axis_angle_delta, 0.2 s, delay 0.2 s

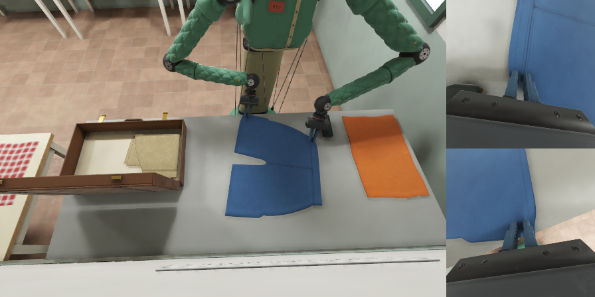R 353 -139 818, 56 -11 -82, -18 -98 0, 13. L 530 225 818, 57 -10 -82, -18 -98 0, 13. Base. Camera 1096 -283 1894, -44 -1 -90, 2 100 -2

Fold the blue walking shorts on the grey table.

right position: 0.0 0.4 -0.2; rotation: 0.48 0.29 0.83 0.5; gripper: 0.6
left position: -0.1 -0.5 -0.2; rotation: 0.62 0.78 0.07 0.5; gripper: 0.6
base: 0.0 0.0 0.0
